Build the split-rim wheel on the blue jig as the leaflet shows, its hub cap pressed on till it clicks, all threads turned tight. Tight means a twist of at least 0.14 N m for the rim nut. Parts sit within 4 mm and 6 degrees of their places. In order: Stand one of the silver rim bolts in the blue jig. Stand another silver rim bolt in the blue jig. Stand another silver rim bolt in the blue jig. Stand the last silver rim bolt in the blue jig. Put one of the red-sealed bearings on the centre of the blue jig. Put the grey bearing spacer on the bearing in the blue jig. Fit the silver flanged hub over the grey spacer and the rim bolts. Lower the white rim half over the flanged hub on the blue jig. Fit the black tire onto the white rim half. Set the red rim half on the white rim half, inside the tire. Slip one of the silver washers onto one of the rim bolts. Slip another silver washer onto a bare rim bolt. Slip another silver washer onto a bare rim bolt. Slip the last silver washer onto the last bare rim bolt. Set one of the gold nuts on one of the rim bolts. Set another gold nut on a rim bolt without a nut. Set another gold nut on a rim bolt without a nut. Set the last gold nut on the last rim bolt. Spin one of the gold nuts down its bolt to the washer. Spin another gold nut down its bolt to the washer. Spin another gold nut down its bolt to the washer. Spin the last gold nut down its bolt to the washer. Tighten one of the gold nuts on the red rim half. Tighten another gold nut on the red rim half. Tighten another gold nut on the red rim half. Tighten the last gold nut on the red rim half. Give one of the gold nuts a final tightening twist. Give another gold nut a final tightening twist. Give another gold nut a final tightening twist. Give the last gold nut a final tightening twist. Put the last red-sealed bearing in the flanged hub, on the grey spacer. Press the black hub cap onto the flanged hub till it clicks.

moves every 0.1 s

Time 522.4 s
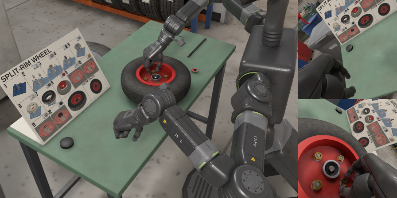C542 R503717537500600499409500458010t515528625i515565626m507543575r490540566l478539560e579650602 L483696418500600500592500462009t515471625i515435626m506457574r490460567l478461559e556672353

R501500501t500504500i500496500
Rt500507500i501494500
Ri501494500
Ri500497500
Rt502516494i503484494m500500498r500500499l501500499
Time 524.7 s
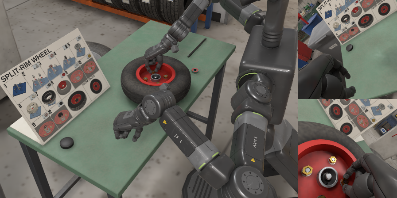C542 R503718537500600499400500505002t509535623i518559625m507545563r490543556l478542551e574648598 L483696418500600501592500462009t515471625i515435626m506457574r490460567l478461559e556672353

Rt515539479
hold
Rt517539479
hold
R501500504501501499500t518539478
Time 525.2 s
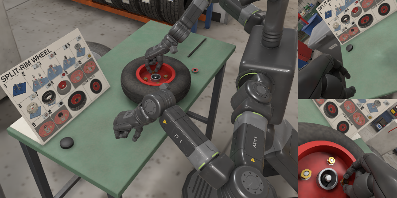C542 R503718537499600499401499510002t508535623i518559625m507545563r490543556l478542551e573648598 L483696418500600500592500462009t515471625i515435626m506457574r490460567l478461559e556672353

R501499504501505499500
R501499504501508500500
Rt519539478
hold
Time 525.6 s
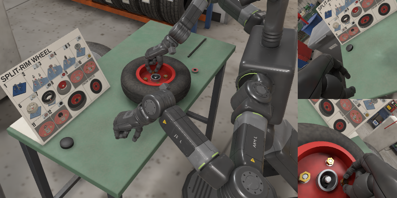C542 R503718537499600499401499516002t508535623i518559625m507545563r490543556l478542551e572647597 L482696418500600500592500462009t515471625i515435626m506457574r490460567l478461559e556672353

R501499504500501499500
Rt521539478i507464479
hold
R501499501500500500500
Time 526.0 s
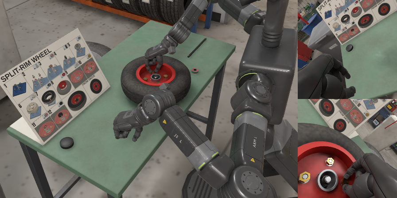C542 R503718537499600499401500516002t509535624i517559625m507545563r490543556l478542551e572647597 L482696418500600500592500462009t515471625i515435626m506457574r490460567l478461559e556672353

hold
Rt521540477
hold
R501499500500500500500
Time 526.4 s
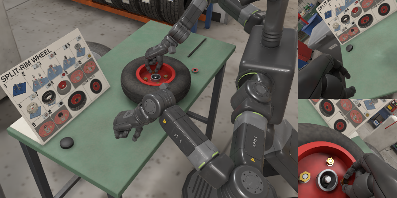C542 R503718537499600499401499516002t510535624i517559625m507545563r490543556l478542551e572647597 L482696418500600500592500462009t515471625i515435626m506457574r490460567l478461559e556672353

hold
Ri508465480
hold
R501499501t515530487i504474488
R501499503500502500500t505509498i501492498
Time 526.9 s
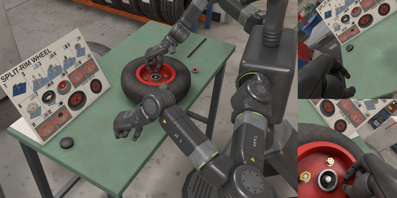C542 R503718537499600499401499515003t510534624i517559625m507545563r490543556l478542551e572648597 L482696418500600500592500462009t515471625i515435626m506457574r490460567l478461559e556672353

R501500504501502499500t500499500i500501500
Rt500499500i499501500
Rt500498499i499501499
R502500503500501500500t501498500i499502500
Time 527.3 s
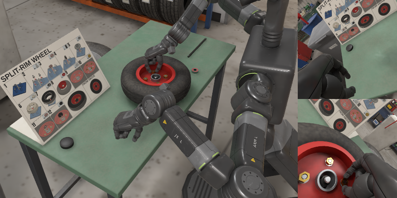C542 R503717537500600500401500517006t510532624i517561625m507545563r490543556l478542551e572647597 L483696418500600501592500462009t515471625i515435626m506457574r490460567l478461559e556672353

Rt502495500i499505500m500499502r500499502l500499501
Rt503496501i498505500m500498506r500497503l500498504
Rt503498501i498504500m500498507r500498506l501497504
Rt503500500i499504500m500498505r500500504l501499505
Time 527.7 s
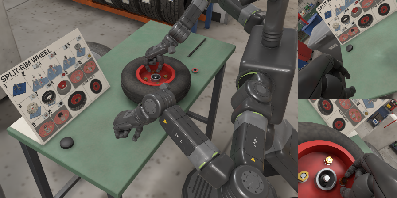C542 R504717538500600500402500517012t512528624i515566625m507543568r490540560l478540554e572647597 L483696418500600500592500462009t515471625i515435626m506457574r490460567l478461559e556672353

R500500500t503501500m499500505r500500503
Rt503501500m499501504r500500502l500500503
Rt501502500i500499500r500499504l500499503
Rt501509498i501491498m500501500r500500502l501500501 Li500501500
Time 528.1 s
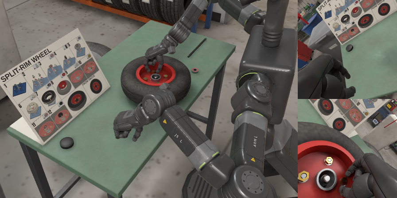C542 R504717537500600500402500517012t515529624i515568625m506543573r490540564l478539558e572647597 L483696418500600500592500462009t515471625i515435626m506457574r490460567l478461559e556672353

R500494501t501516495i502483495m500500497r500501498l501501498 L500492507500501500500t500501500i499500500
R501485501t502520493i503481494r500500497 L500482517500502500500t500500499i500501500
R502474503t502512496i502489497m500500497r500500497l501500497 L500482532500504500500t500502500i500498500
R504471507t499487504i498510504m500500502r500500502l500500502 L500493547500507500500t500499500i500500499
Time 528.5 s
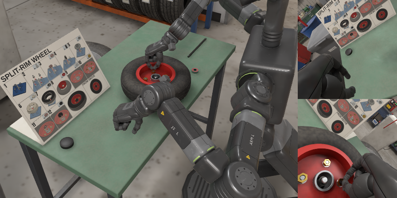C542 R504712538500600500402500517000t516543620i517554622m506543570r490541562l479540556e574645597 L482691424500600501591500459010t515471624i515435626m506457574r490460567l478461559e550669355

R508473514500501500500t499486504m500500505r500500502l500500502 L500502556500508500500t500502500i500497499
R509482515m500499503l500500503 L500504546500506500500t500502500
R506493509m500500502r500500502 L501502522
Ri500501500 L501500505i499499501
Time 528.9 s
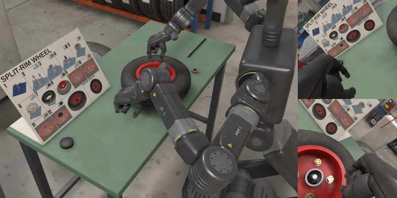C542 R506705543500600499402500518009t515529624i515564625m506543574r490541565l479540559e579642600 L482693442500600500588500452013t515473624i516433625m506457574r490460567l478461559e537664361

R501499499l500499501
R501499500
hold
hold
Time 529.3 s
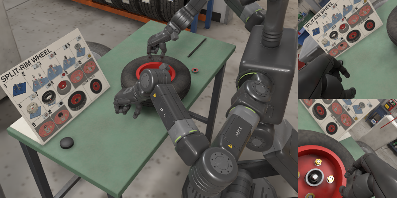C542 R506705542500600500402500518010t515529624i515564625m506543574r490541566l479539560e579642600 L482693441500600501588500452014t515473624i515432626m506457574r490460567l478461559e538665361

R498502496 L502497490500499500500t500499500i500502500
R495504492500499500500 L502496483499498500500t500501500i500501500
R502498501500500500500 L501499505499501501500t500501500
R511490517500502500500 L501503538500505501500i500499500
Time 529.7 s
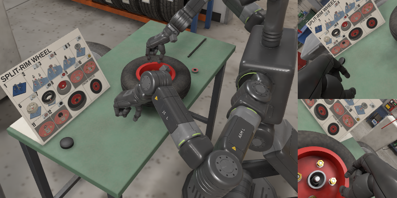C542 R505705541500600500402500518010t515529624i515564625m506543574r490541566l479539560e578642599 L482692439500600500588500452014t515474624i515433626m506457574r490460567l478461559e539665360

R517489528500503500500 L502505557500508500500
R518494531500502500500 L504505559500508500500t500501500i500498500
R518496530500502500500 L507505557500508500500e462487533
R518496529500503500500 L512505555500507500500t500502500e465487535
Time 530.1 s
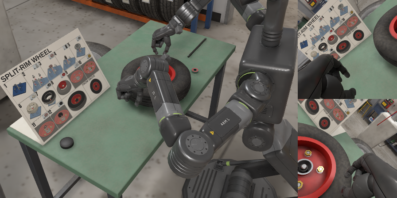C542 R512702553500600500402500521010t515529624i515564625m506543574r490541566l479539560e590643606 L483695463500600500582500443016t515475624i515431626m506457574r490460567l478461559e523660373

R518496529 L517505553500506500500e467488538
R518497529500502500500 L521505552500506500500t500502500i500499499e470490539
R517496530500502500500 L524503551501506501500e473489542
R516496530500502500500 L526503550501506501500i500498500e476488544
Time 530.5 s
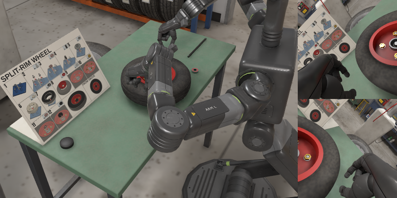C542 R519701565500600500403500525010t515529624i515564625m506543574r490541566l479539560e604646612 L491697485500600500576500435018t515477624i515431625m506457574r490460567l478461559e510655390

R516496530500502500500 L529504549500506500500t500501500
R517496529500502500500 L532504548500506500500t500502500i499498500
R518497529501503500500 L535505545501507500500i500499500
R519497528e532508504 L538505542501507500500i500498500
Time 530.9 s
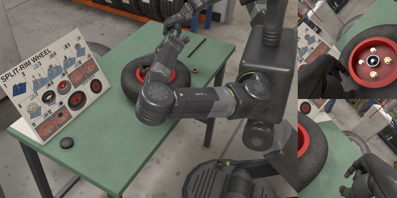C542 R526700578500600500404500528010t515529624i515564625m506543574r490541566l479539560e617650615 L504700505500600500570500429020t515478624i515428625m506457574r490460567l478461559e502652410

R520496527500502500500 L541505539500507500500t501501500
R520495526500502500500 L542504537500507500500t501502500i500498500e495494552
R522496525500502499500 L542505537500507500500t500502500e497495550
R523496524501502500500 L542505538501508500500t500502500i500498500e501496552
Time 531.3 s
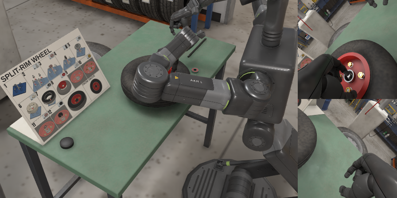C542 R535699590500600500405500530010t515529624i515564625m506543574r490541566l479539560e630655616 L521702522500600499562499422023t515480624i515426625m506457574r490460567l478461559e499649432

R524497522500502500500 L540506538501508500500e505499553
R525496521500502500500 L538506539500508500500t500502500i500498500e508501553
R526495520500502500500 L536505541500509500500t500502500e511502551
R527496519501502500500 L536506543501509500500t500503500i500498500e515503551
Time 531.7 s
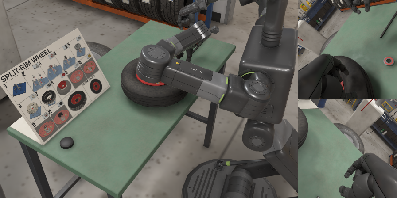C542 R543698598499600499406500533010t515529624i515564625m506543574r490541566l479539560e643663614 L535705537500600499554499416026t515481624i515424625m506457574r490460567l478461559e502649455

R527496518501502500500 L535507543501509500500
R527496518500503499500 L533509542501508500500t500502500i500498500
R527496518500503499500 L529518538501508500500
R526496517 L524528532501507500500e515535535
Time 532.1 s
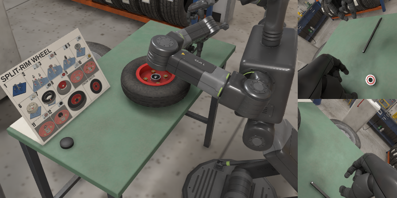C542 R557697608500600500407500537010t515529624i515564625m506543574r490541566l479539560e654671611 L551710557499600499542500409029t515484624i515422625m506457574r490460567l478461559e510653474

R522497513500501500500 L515536519e507550521
R516497510500502500500 L506537507e503553510
R508498505 L500524499501500500500e501533502
hold
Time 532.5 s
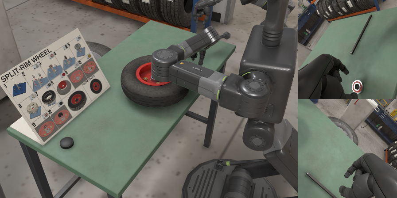C542 R564696612500600499408500539010t515529624i515564625m506543574r490541566l479539560e659676608 L555724563500600500538500408030t515484624i515422625m506457574r490460567l478461559e512671479

hold
hold
R501499499
hold
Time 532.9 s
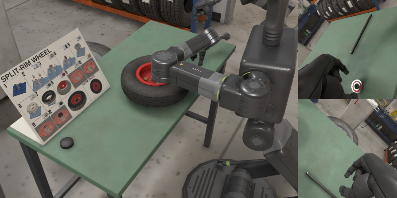C542 R564696613500600500408500539010t515529624i515564625m506543574r490541566l479539560e659675607 L555724563500600500538500408030t515484624i515422625m506457574r490460567l478461559e512671479

L499499498
L498499498
hold
hold
hold
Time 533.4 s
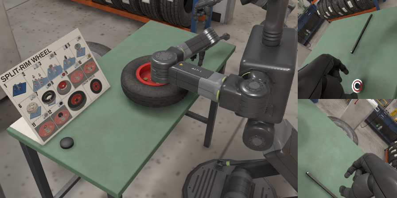C542 R564696612500600500408500539010t515529624i515564625m506543574r490541566l479539560e660676607 L555724562500600500538500408030t515484624i515422625m506457574r490460567l478461559e512671479

L500513498e502521500
L500525498e503539498
L500526498e504537497
L500517499e504525498
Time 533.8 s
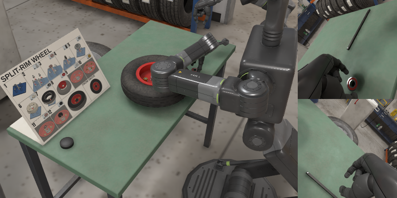C542 R564696612500600500408500539010t515529624i515564625m506543574r490541566l479539560e660676607 L555732562500600500538500408030t515484624i515422625m506457574r490460567l478461559e512683478

L500508499500500500500
L500503499
hold
Lt500497500i500503500
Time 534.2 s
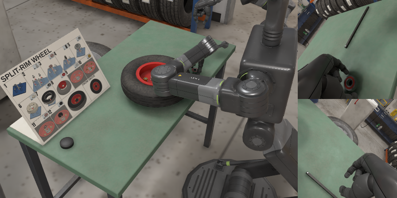C542 R564696612500600500408500539010t515529624i515564625m506543574r490541566l479539560e660675607 L555734562500600500538500408030t515484624i515422625m506457574r490460567l478461559e513686477

Lt500494500i500505500
hold
Lt500496500i500505500
Lt500496500i500505500
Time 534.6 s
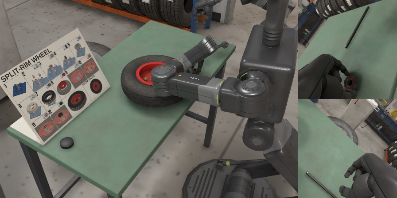C542 R564696612500600500408500539010t515529624i515564625m506543574r490541566l479539560e660675607 L555734562500600500538500408021t515478624i515427626m506457574r490460567l478461559e513686477

Lt500496500i500505500
Lt500496500i500505500
Lt500501500i500506500
Lt500497499i500504499r500500499
Lt501492498i501508498m500500498r500500497l501500498
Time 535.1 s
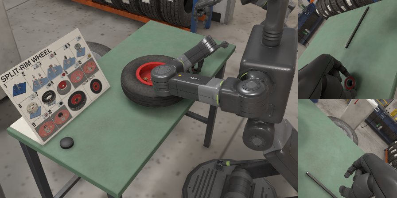C542 R564696612500600500408500539010t515529624i515564625m506543574r490541566l479539560e660675607 L555734562500600500538500408018t515477624i515431626m506457574r490460566l478461559e513686477

Lt501490498m500500497
Lt501490498i501508498m500500497r500500497l501500497
Lm500500497r500500497
Lm500500497r500500497l500500498
Lm500500497r500500497l500500498
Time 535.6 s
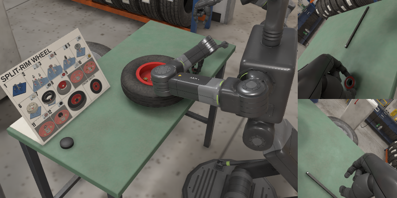C542 R564696612500600500408500539010t515529624i515564625m506543574r490541566l479539560e660675607 L555734562500600500538500408016t515476624i516431625m506457570r490460562l479461556e513686477

hold
L500490499m500500497r500499497l500499498
L500474499
L500458499m500500497r500499497l500499498
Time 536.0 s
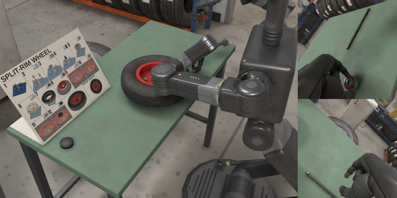C542 R564696612500600500408500539010t515529624i515564625m506543574r490541566l479539560e660676607 L555730562500600500538500408016t515476624i515431625m506457566r490459558l479460553e513684478

L500450499e497463505
L495450496500499500500m500499498r500499498l500499498e495446500
L488452490500497500500e494437492
L477463482500493500500e492448482
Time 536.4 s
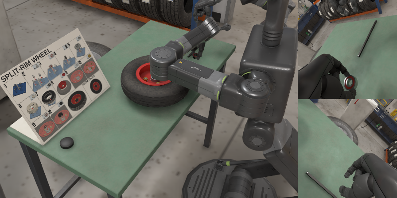C542 R564696613500600500408500539010t515529624i515564625m506543574r490541566l479539560e660676607 L554712561500600500539500408017t515475624i515431625m506456564r490458556l478459551e510664477

L467477474500488499500m500499499r499499500e488469473
L460488470500485499500e486489470
L458495468499484500500e485497468
L457497468499484500500e487498468
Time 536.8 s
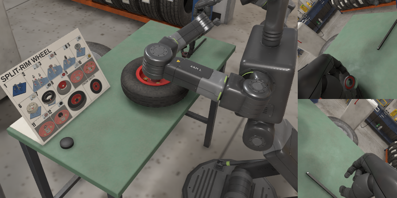C542 R564696612500600500408500538010t515529624i515564625m506543574r490541566l479539560e659676607 L537703549500600500557500418017t515475624i515431625m506455563r490457556l478458551e504656464

L457498468500484500500
R500499499 L457497467500484500500
L458498467499485500500e490507466
L458499468499485501500
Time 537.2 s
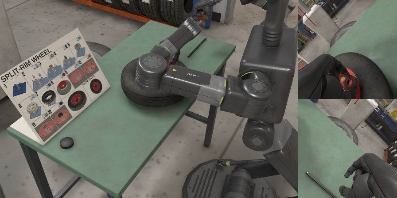C542 R564696612500600500408500539010t515529624i515564625m506543574r490541566l479539560e660676607 L519702536501600500574500433017t515475624i515431625m506455563r490457556l478458551e499657448

L460504469499485501500
L468513476500487500500
L482525486
L493526494
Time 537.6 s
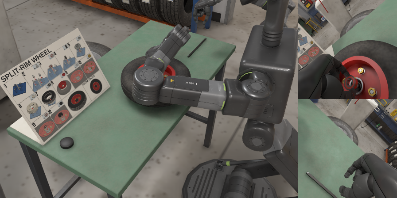C542 R564696612500600500408500539010t515529624i515564625m506543574r490541566l479539560e660676607 L506708526501600500585499447017t515475624i515431625m506455563r490457556l478458551e497662438

hold
L500502499
L501498499500500501500
hold
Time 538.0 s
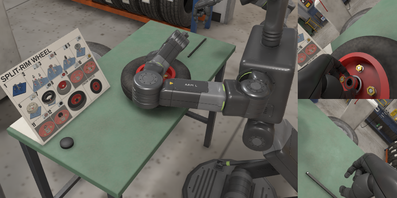C542 R564696612500600500408500539010t515529624i515564625m506543574r490541566l479539560e660676607 L506712526500600500585500447017t515475624i515431625m506455563r490457556l478458551e497664438

hold
L500503499501500501500
L500506499502500501500
L501506498502500501500
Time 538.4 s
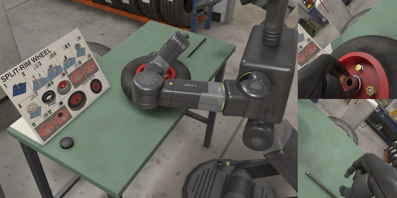C542 R564696612500600500408500539010t515529624i515564625m506543574r490541566l479539560e660676607 L506713526499600501585501447017t515475624i515431625m506455563r490457556l478458551e497665438

L501504498
L500503499
hold
Lt500492498
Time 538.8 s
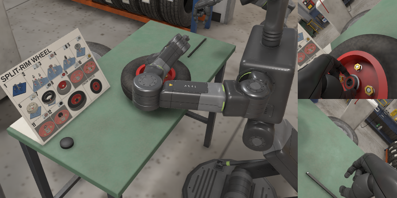C542 R564696612500600500408500539010t515529624i515564625m506543574r490541566l479539560e660676607 L506715526498600502584502447017t515475624i515431625m506455563r490457556l478458551e497666437

hold
hold
Lt500496499i500504499
Lt500499500i500499500
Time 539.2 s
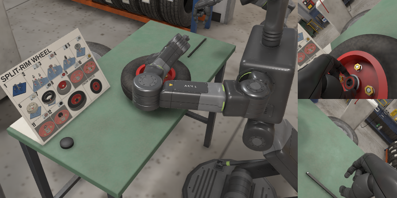C542 R564696612500600500408500539010t515529624i515564625m506543574r490541566l479539560e660676607 L506715526499600502585502447018t515476624i515431625m506455563r490457556l478458551e497666437

Lt500501500
Lt500502500i500499500
Lt500503500i500498500
Lt500503500i500497500
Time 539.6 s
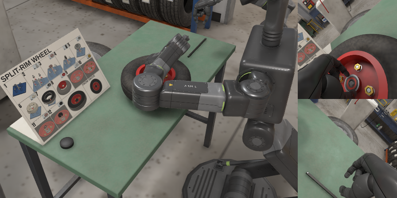C542 R564696612500600500408500539010t515529624i515564625m506543574r490541566l479539560e660676607 L506715526498600502585502447021t515478624i515428625m506455563r490457556l478458551e497666437

Lt500505500i500495500m500501504r500501502l500501503
Lm500501506r500502506
Lm500500506l501502506
Lm500500506l501501504
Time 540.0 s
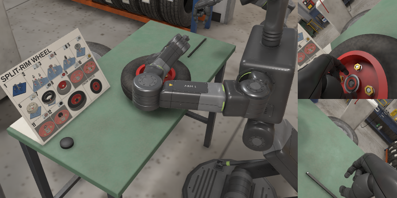C542 R564696612500600500408500539010t515529624i515564625m506543574r490541566l479539560e660676607 L506715526498600502585502447027t515482624i515424625m506456569r490459562l478460556e497666437

Lt500500501m500500505r500500502l500500503
Lm500501504r500500502l500500502
Lr500500502
Lm500500501r500500502
Lr500500502l501500501
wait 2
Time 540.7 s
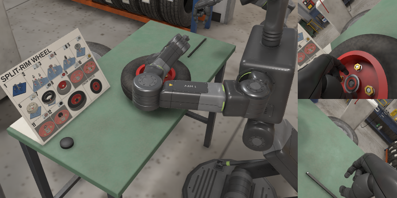C542 R564696612500600500408500539010t515529624i515564625m506543574r490541566l479539560e660676607 L506715526498600502585502447027t515482625i515424625m506456574r490459566l479461559e497666437

L500494499i500501500l500500501
L500489499t501497500i500503500e500491500
L500491499t501495499i500504500
Lt501486497i501512498m500500498r500500498l500500498
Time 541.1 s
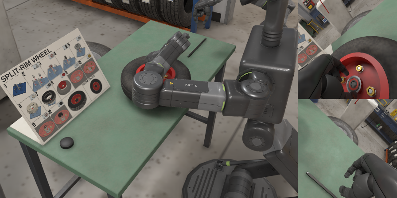C542 R564696612500600500408500539010t515529624i515564625m506543574r490541566l479539560e660676607 L506712526498600502585502447023t515480625i515426625m506456574r490459566l479461560e497664437

L500499499t500496500i500504500m500500501r500501500l501500500
L500499499500500499500t500494499i500506499m500500499r500500499l500500499
Lt501484496i502516496m500500498r500500498l500500498
Lt499499501i499502501m500500501r500500501l500500501
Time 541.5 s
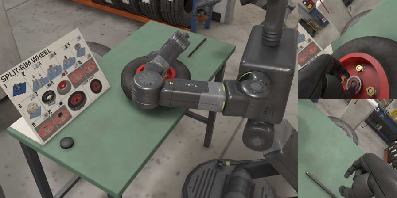C542 R564696612500600500408500539010t515529624i515564625m506543574r490541566l479539560e660676607 L506712526499600502585501447006t516468622i516438624m506456573r490460564l478461558e497664437

L500499499499500500500t499504502i499497502m500500502
Lt500498500i500502500m500500501r500500501l501500500
Lt500501500i500501500m500500501r500500501l501500500
L500499499t500496499i500504499m500500499r500499500
